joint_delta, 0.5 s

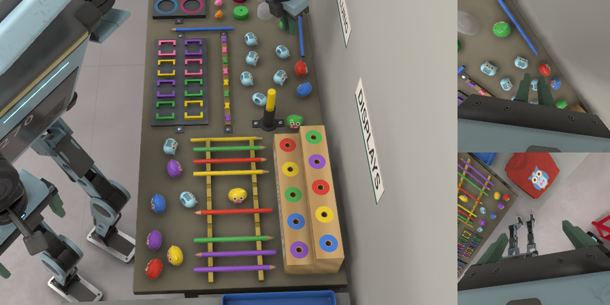R joints 131 48 -66 117 -61 115 -102, 370 -224 397, 0 0 -100, 0 -100 0, 110. L joints 135 102 -114 103 -101 78 77, 365 623 131, 17 10 -98, 95 -28 13, 17. Torso joints 425. Camera 810 -339 1206, -29 44 -85, 83 56 0

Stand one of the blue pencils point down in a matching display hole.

R499501500500500500500500 L499480397312544346801500
